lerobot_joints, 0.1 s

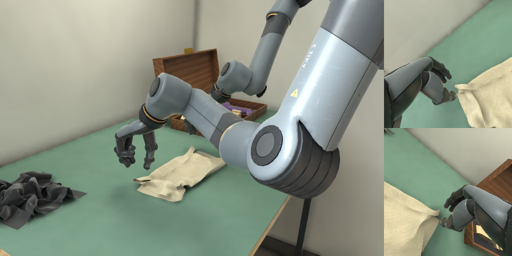R joints 77 48 -123 108 16 -54 127, 525 -112 855, 0 -1 -100, 100 -8 0, 27, tips 17 25 123, 26 69 124, 6 69 125, -13 40 66. L joints 7 28 -36 103 1 -65 49, 537 168 855, -3 -2 -100, -100 -6 3, 34, tips 17 -22 123, 26 -72 124, 6 -72 124, -13 -40 67. Torso joints 764. Base. Camera 42 745 1224, 48 -81 -34, -85 -52 4
{"right_j1.pos": 77.3, "right_j2.pos": 47.8, "right_j3.pos": -123.5, "right_j4.pos": 107.6, "right_j5.pos": 15.9, "right_j6.pos": -53.7, "right_j7.pos": 126.9, "right_grip.pos": 28, "right_thumb_x.pos": 17.0, "right_thumb_y.pos": 25.1, "right_thumb_z.pos": 123.4, "right_index_x.pos": 25.5, "right_index_y.pos": 68.8, "right_index_z.pos": 124.4, "right_middle_x.pos": 5.6, "right_middle_y.pos": 69.1, "right_middle_z.pos": 124.5, "right_ring_x.pos": -13.1, "right_ring_y.pos": 40.3, "right_ring_z.pos": 66.4, "left_j1.pos": 6.5, "left_j2.pos": 28.5, "left_j3.pos": -35.8, "left_j4.pos": 102.8, "left_j5.pos": 1.5, "left_j6.pos": -64.9, "left_j7.pos": 49.0, "left_grip.pos": 35, "left_thumb_x.pos": 17.0, "left_thumb_y.pos": -21.7, "left_thumb_z.pos": 123.1, "left_index_x.pos": 25.8, "left_index_y.pos": -72.0, "left_index_z.pos": 124.3, "left_middle_x.pos": 5.6, "left_middle_y.pos": -71.6, "left_middle_z.pos": 124.2, "left_ring_x.pos": -13.1, "left_ring_y.pos": -40.3, "left_ring_z.pos": 66.6, "t1.pos": 764.1, "forward.pos": 0.0, "left.pos": 0.0, "turn_left.pos": 0.0}

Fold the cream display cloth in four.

{"right_j1.pos": 77.1, "right_j2.pos": 46.8, "right_j3.pos": -123.0, "right_j4.pos": 107.0, "right_j5.pos": 17.4, "right_j6.pos": -54.9, "right_j7.pos": 127.8, "right_grip.pos": 29, "right_thumb_x.pos": 17.0, "right_thumb_y.pos": 24.8, "right_thumb_z.pos": 123.4, "right_index_x.pos": 25.7, "right_index_y.pos": 68.3, "right_index_z.pos": 124.2, "right_middle_x.pos": 5.6, "right_middle_y.pos": 69.3, "right_middle_z.pos": 124.6, "right_ring_x.pos": -13.2, "right_ring_y.pos": 40.3, "right_ring_z.pos": 65.8, "left_j1.pos": 7.1, "left_j2.pos": 26.6, "left_j3.pos": -35.5, "left_j4.pos": 101.4, "left_j5.pos": -0.1, "left_j6.pos": -66.6, "left_j7.pos": 51.6, "left_grip.pos": 35, "left_thumb_x.pos": 17.0, "left_thumb_y.pos": -22.4, "left_thumb_z.pos": 123.3, "left_index_x.pos": 25.9, "left_index_y.pos": -72.2, "left_index_z.pos": 124.4, "left_middle_x.pos": 5.6, "left_middle_y.pos": -71.8, "left_middle_z.pos": 124.3, "left_ring_x.pos": -13.1, "left_ring_y.pos": -40.8, "left_ring_z.pos": 66.6, "t1.pos": 763.0, "forward.pos": 0.0, "left.pos": 0.0, "turn_left.pos": 0.0}
